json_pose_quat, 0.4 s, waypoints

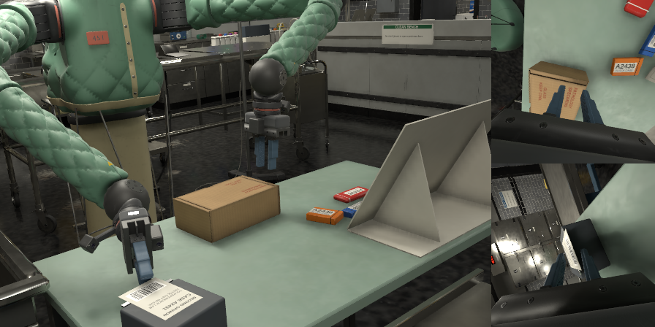R 1138 -180 81, 93 -10 -34, -34 4 -94, 30. L 799 212 128, 3 -10 -99, 95 31 0, 30. Base. Camera 1934 -336 504, -88 38 -28, 42 91 -6
{"right": {"position": [1.138, -0.180, 0.081], "rotation": [0.384, -0.549, 0.608, -0.426], "gripper": 0.030}, "left": {"position": [0.799, 0.212, 0.128], "rotation": [0.042, 0.587, 0.808, -0.031], "gripper": 0.030}, "base": [0.000, 0.000, 0.000]}

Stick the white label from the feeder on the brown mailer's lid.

{"right": {"position": [1.137, -0.182, 0.081]}, "left": {"position": [0.797, 0.211, 0.128], "rotation": [0.042, 0.587, 0.808, -0.030]}}
